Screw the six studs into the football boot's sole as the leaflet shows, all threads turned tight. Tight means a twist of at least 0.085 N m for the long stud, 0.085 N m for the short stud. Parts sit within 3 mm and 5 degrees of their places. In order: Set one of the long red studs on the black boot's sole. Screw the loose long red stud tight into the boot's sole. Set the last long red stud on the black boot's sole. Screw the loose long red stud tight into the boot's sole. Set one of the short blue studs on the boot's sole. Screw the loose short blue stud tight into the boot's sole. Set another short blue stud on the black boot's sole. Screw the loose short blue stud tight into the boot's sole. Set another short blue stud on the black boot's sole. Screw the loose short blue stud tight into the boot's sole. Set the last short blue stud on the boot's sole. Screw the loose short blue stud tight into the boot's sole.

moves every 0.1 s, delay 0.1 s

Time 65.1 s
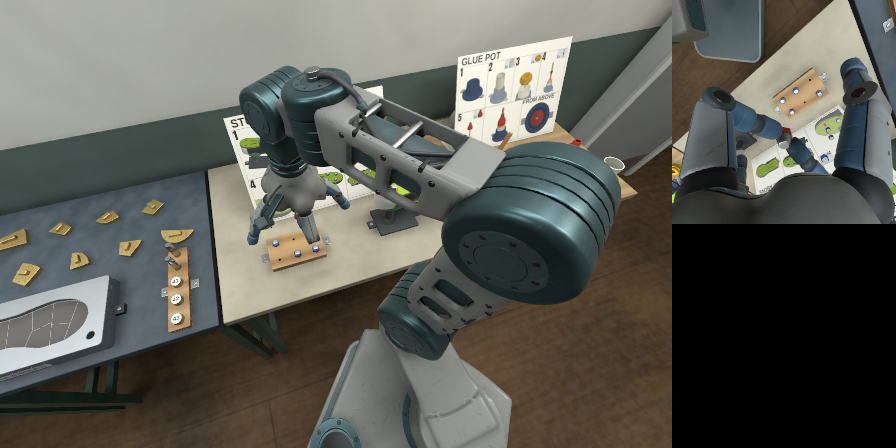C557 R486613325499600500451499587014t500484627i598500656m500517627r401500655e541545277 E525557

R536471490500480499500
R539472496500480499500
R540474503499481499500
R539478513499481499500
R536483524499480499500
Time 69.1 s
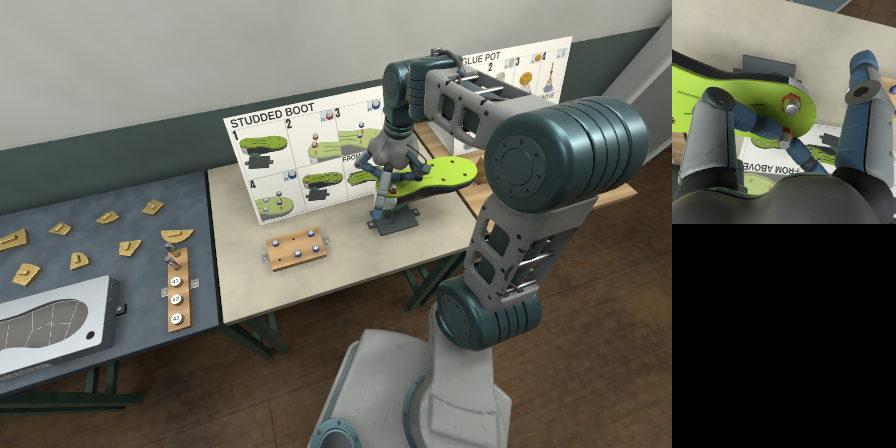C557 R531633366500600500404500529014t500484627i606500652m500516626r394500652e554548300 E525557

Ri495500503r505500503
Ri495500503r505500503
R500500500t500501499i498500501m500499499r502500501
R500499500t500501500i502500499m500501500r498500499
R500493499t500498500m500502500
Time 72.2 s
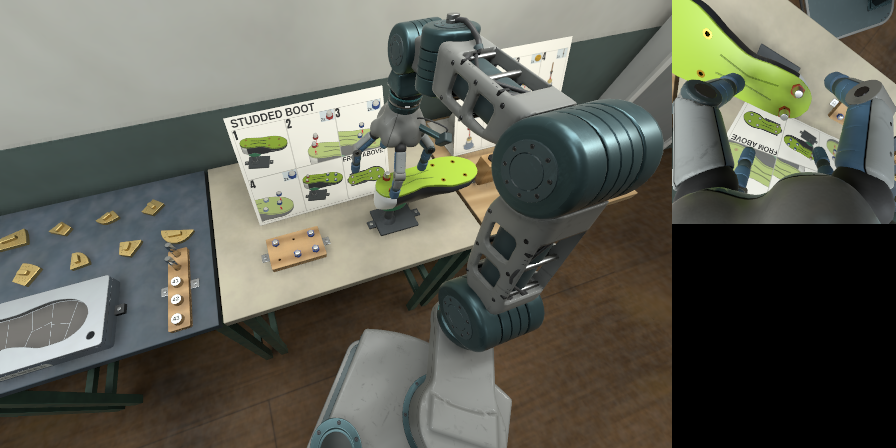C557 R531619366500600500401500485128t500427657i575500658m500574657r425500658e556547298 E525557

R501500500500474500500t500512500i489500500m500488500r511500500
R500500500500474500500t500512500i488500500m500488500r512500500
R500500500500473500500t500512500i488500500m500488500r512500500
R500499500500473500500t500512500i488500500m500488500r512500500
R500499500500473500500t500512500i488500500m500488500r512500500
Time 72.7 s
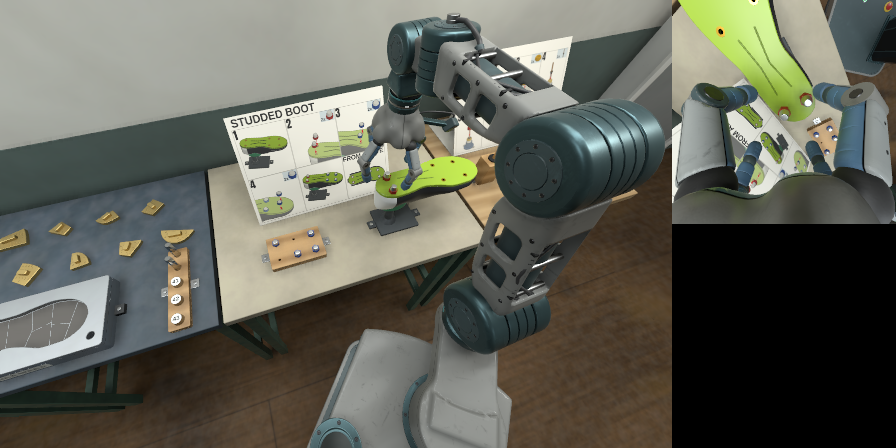C557 R531619366500600500420500440092t500446657i558500658m500557657r442500658e557548299 E525557

R500500500500473500500t500512500i488500500m500488500r512500500
R500500500500473500500t500512500i488500500m500488500r512500500
R500500500500474500500t500512500i488500500m500488500r512500500
R500500500500474500500t500512500i487500500m500488500r513500500
R501500500501479500500t500512500i487500500m500488500r513500500
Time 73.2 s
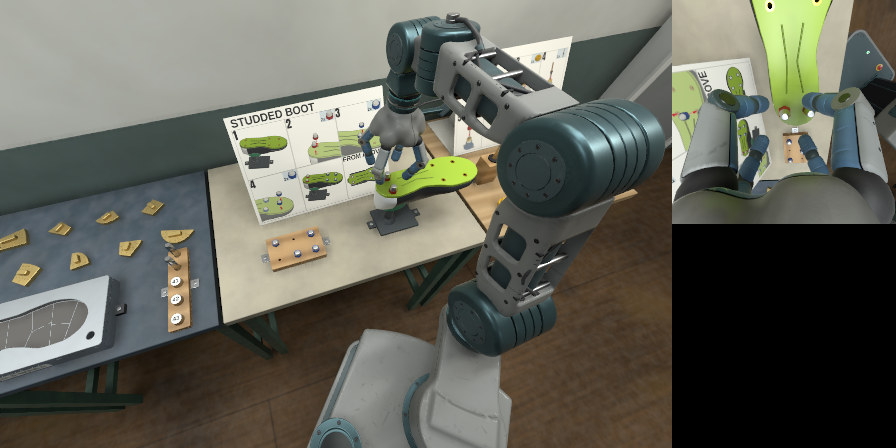C557 R531619366500600499457500410057t500464657i541500658m500540658r459500658e558548299 E525557

Rt500505500i487500500m500488500r513500500
R500500499500497500500t500505500i489500500m500489500r511500500
Rt500503500i494500500m500495500r506500500
Rt500505500i494500500m500495500r506500500
Rt500503499i495500498m500496498r505500498
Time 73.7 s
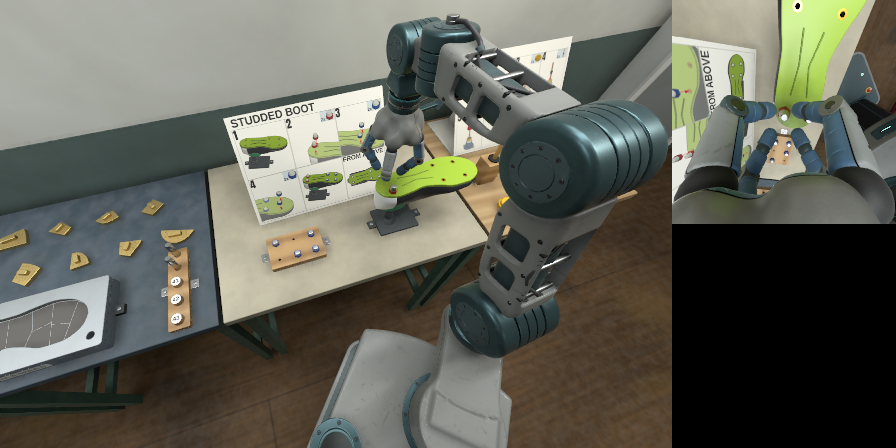C557 R531619366500600500471500404033t500474658i526500658m500526658r474500658e558548299 E525557

Rt500505498i491500497m500491497r509500497
Rt500501499i497500499m500498499r503500499
R500503500t500503499i495500498m500495498r505500498
R500510500t500503499i496500498m500496498r504500498
R500514500t500499501i501500501m500501501r499500501
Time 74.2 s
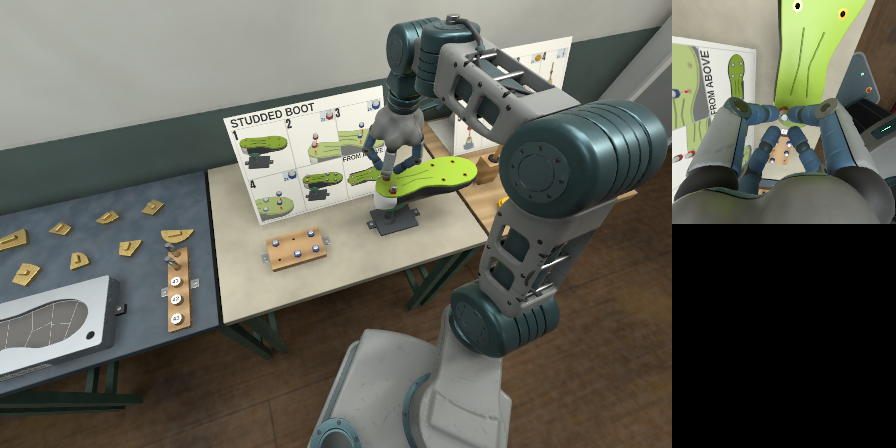C557 R531620366500600500471500404022t500479656i519500656m500520655r481500656e558548299 E525557

R500513500t500501500i497500500m500498500r503500500
R500509500t500501502i501500503m500501503r499500503
R500505500i499500502m500499502r501500502
R501503500t500503501i498500502m500499502r502500502
Rt500505500i496500500m500496500r504500500
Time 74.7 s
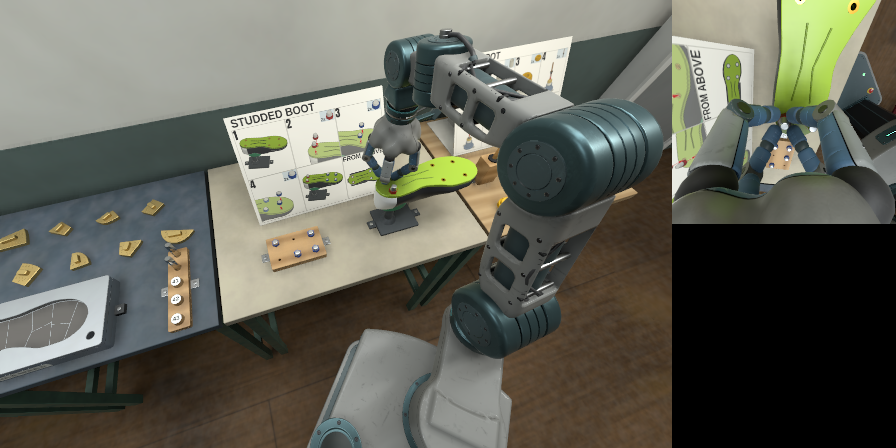C557 R531625366500600500471500404019t500481658i518500657m500519657r482500657e558549300 E525557

R500500500t500505500i501500500m500501500r505500500
Rt500502499i496500498m500496498r504500498
Rt500504497i491500495m500491495r509500495
R500501500500504500500i491500496m500491496r507500496
R500500500500523500500t500503498i494500497m500494497r505500497
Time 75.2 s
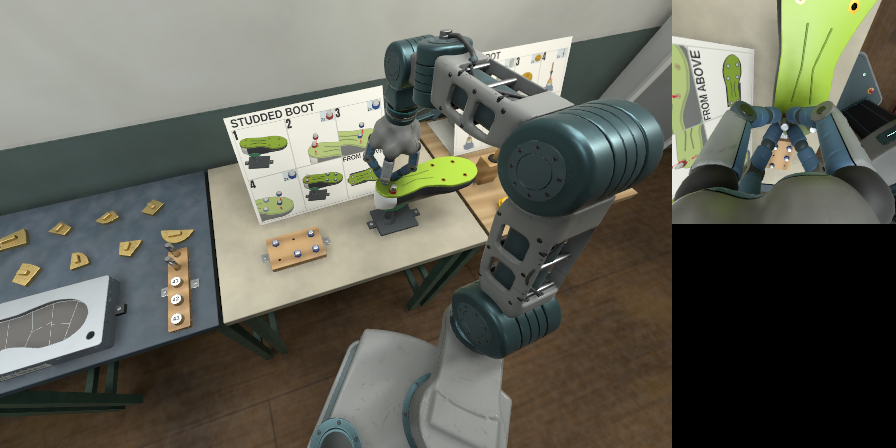C557 R531625366500600500469500405016t500483657i517500657m500518657r484500658e558549300 E525557

R500500500500543500500m500495498
R500500500500554500500m500494498
R500500500500556500500i493500497r506500497
R500500500500557500500t500504498i492500497m500493497r507500497
R500500500500557500500r508500496
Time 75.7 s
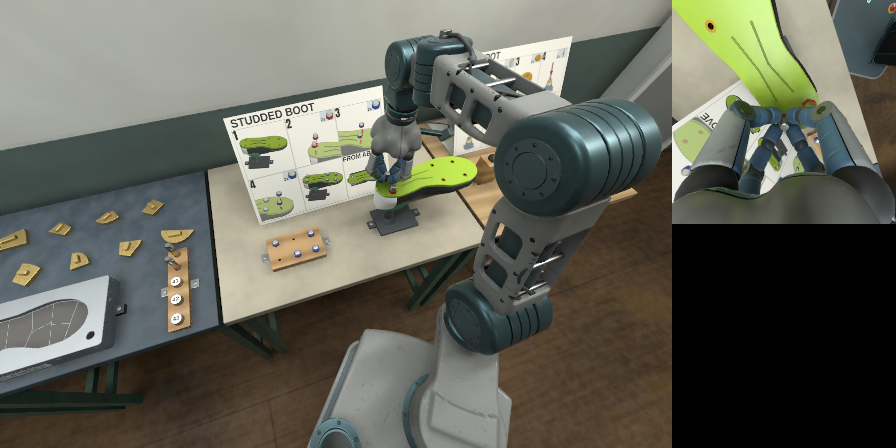C557 R531625366500600500406500465016t500483657i517500657m500518657r484500657e556548299 E525557

R500500500500557500500
R500500500500556500500
R500500500500556500500
R499500500500556500500
R499500501500557500500
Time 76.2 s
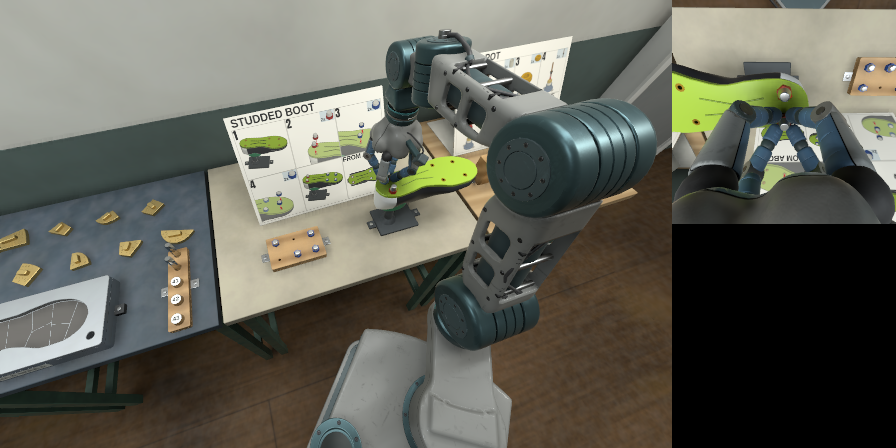C557 R531625366500600500421500562016t500483657i516500658m500518657r484500657e553547298 E525557

R500500501500557500500
R500500501500556500500
R500500501500556500500
R500500501500556500500
R500500501500557500500
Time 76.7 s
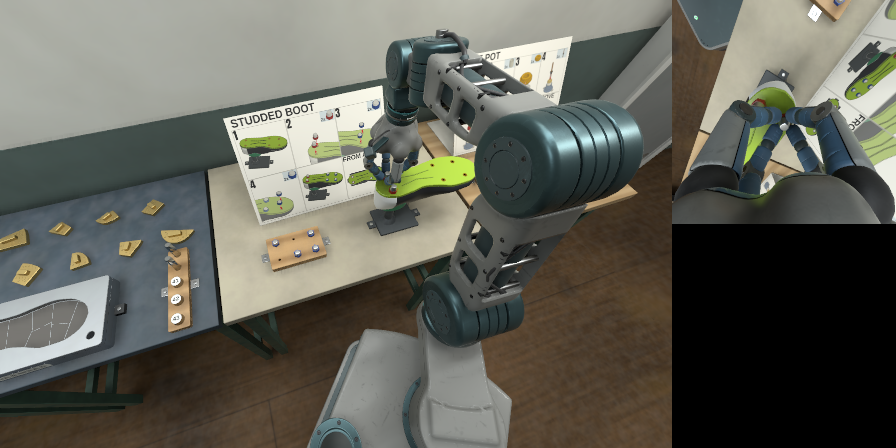C557 R531625366500600500521500598016t500483657i516500658m500518657r484500657e549547297 E525557

R500500501500557500500
R500500501500556500500
R500500501500556500500
R500500501500557500500
R500500500501557499500
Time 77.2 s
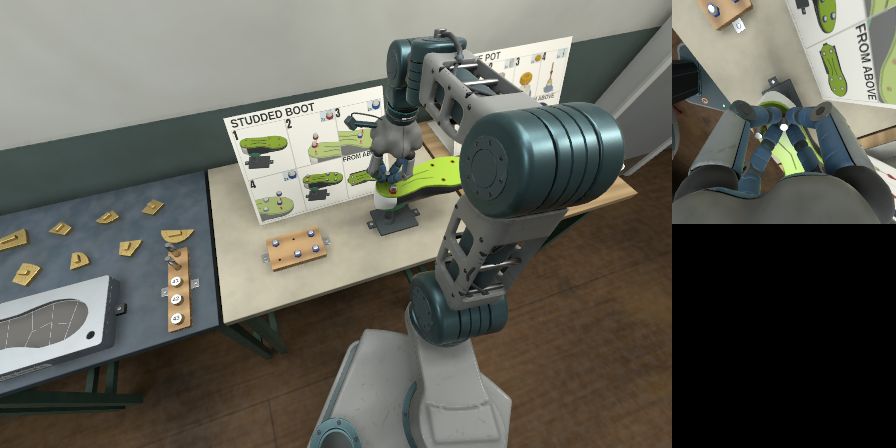C557 R531625366500600499591501542016t500483657i516500658m500518657r484500657e545546296 E525557

R500500500501556499500
R500500500500556500500
R500500500500553500500t500503499i494500497m500494497r506500497
R500500500500539500500t500501500i498500499m500498499r502500499
R500500500500522500500t500499500i501500500m500501500r499500500
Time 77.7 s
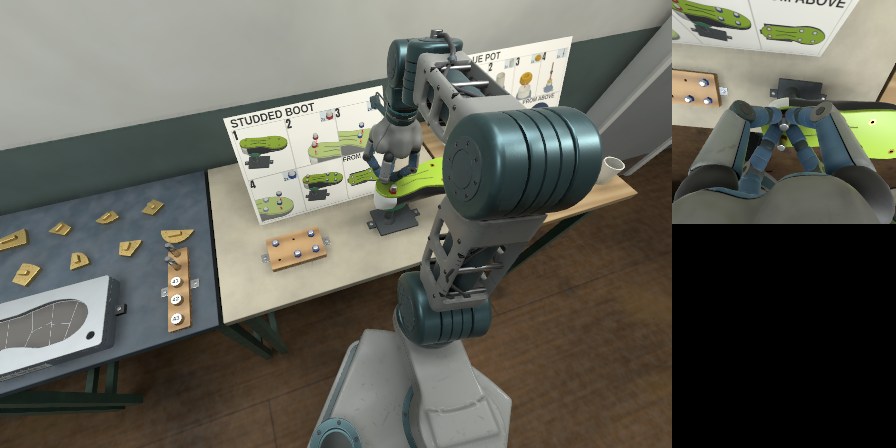C557 R531625366500600500589500454016t500483657i517500658m500518657r483500657e540546295 E525557

R500500500500509500500t500497500i503500500m500503500r497500500
Rt500496500i504500500m500504500r496500500
hold
Ri504500500m500501500r497500500
Rm500501500r498500500
R500498500500488500500t500499500
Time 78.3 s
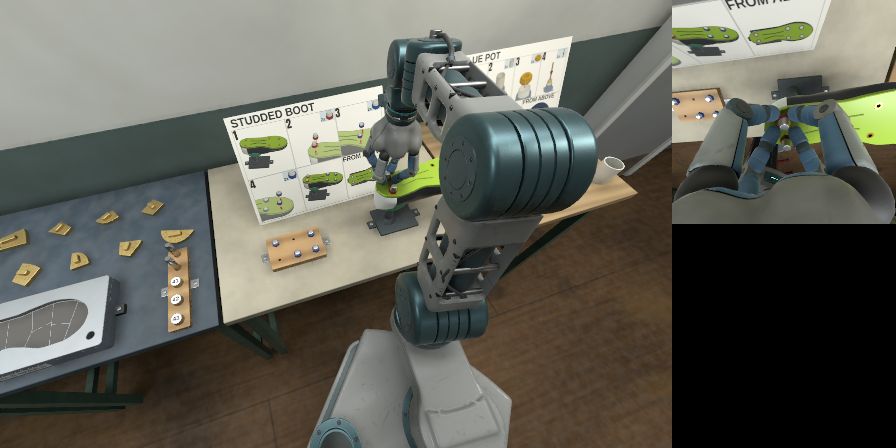C557 R531625366500600500585500447025t500478657i521500658m500522657r479500657e540546295 E525557

R501495500500466500500r499500500
R501494500500450500500
R501496500500444500500
R500499500500444500500
R500500500500444500500
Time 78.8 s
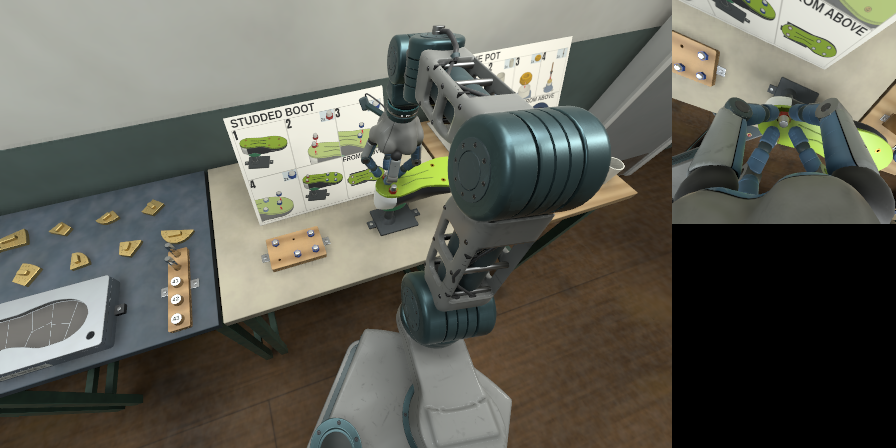C557 R531623366500600500599500516026t500478657i523500658m500523657r478500658e544546295 E525557

R500500500500443500500
R500500500500443500500
R500500500499444500500
R500500500499444500500
R500500500500444500500
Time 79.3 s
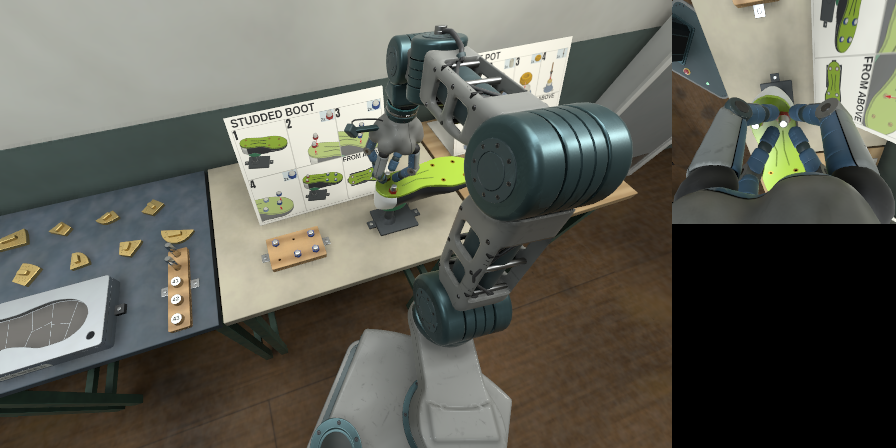C557 R531623366500600500539500592026t500478657i523500658m500523657r478500658e548546297 E525557

R500500500500444500500
R500500500500444500500
R500500500500443500500
R501500500500443500500
R500500500499444500500
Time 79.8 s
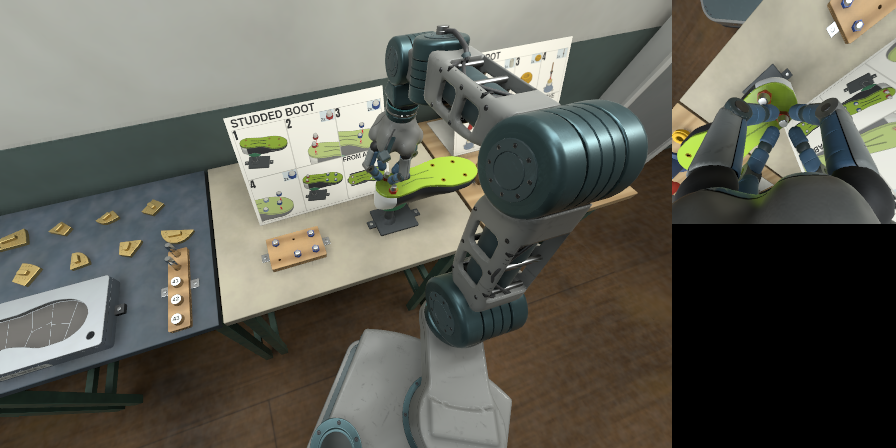C557 R531623366500600500442500581026t500478657i523500658m500523657r478500658e553547297 E525557

R500500500499444500500
R500500500500444500500
R501499500500444501500
R500500500500444500500
R500500500500443500500
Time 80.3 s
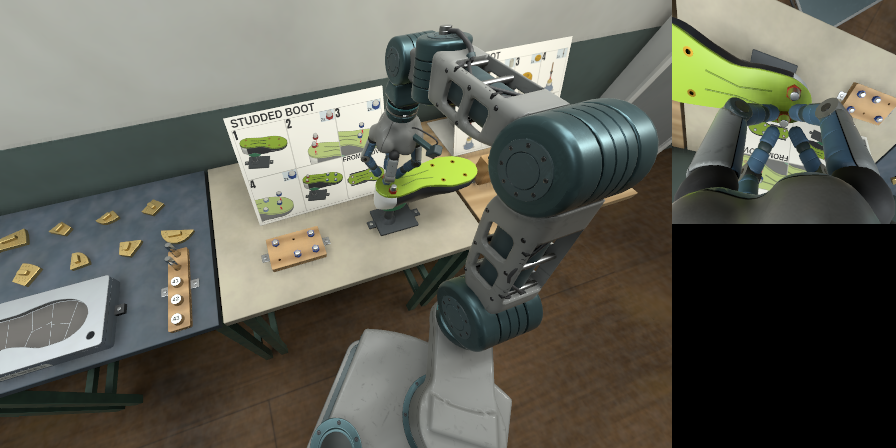C557 R531623366500600500400500493026t500478657i523500658m500523657r478500658e556548299 E525557

R500500500500443500500
R500501500500444500500
R500506500500444500500
R500506500500453500500t500504500i494500500m500495500r505500500
R501503500500470501500
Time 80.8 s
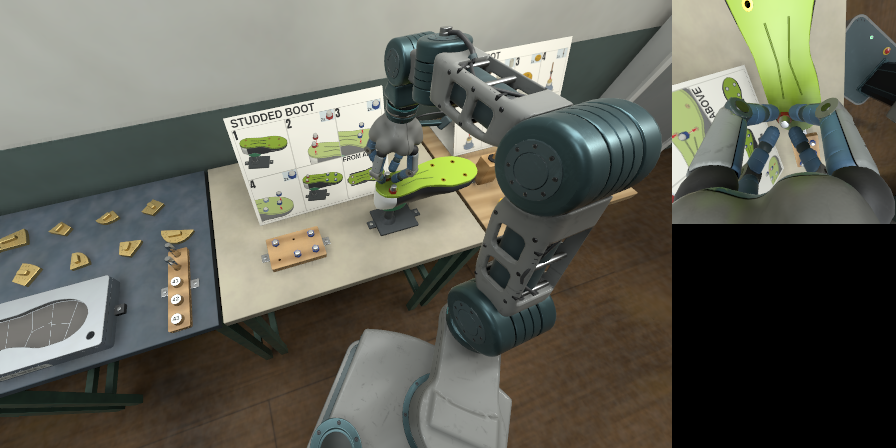C557 R531625366501600500452500412026t500478657i523500658m500523657r478500658e558549300 E525557

R500501500500486501500t500504500m500495500r505500500
R500500500501495500500t500504500m500495500r505500500
Rt500504500i500500499m500498500r501500500
Rt500504500m500500499
Rt500501499i495500498m500496498r504500498
